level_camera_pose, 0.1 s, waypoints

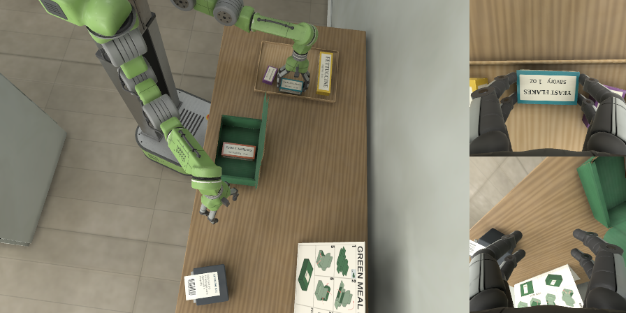R -31 1115 224, 13 98 -11, 64 0 77, 81, tips 18 -48 146, 18 49 147, -18 48 146, -18 -48 147. L 267 1262 791, -5 97 -26, -98 0 19, 93, tips 19 55 147, 18 -55 147, -18 -55 147, -18 54 147. Base. Camera 2089, 1 94 34, 100 -1 0
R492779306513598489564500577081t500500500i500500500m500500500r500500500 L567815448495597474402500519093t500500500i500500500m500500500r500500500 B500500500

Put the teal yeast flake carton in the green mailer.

R492779306513599489563500577081t499500500r500501500 L566812448495597475402500519078t500491500i500516500m500516501r500482500
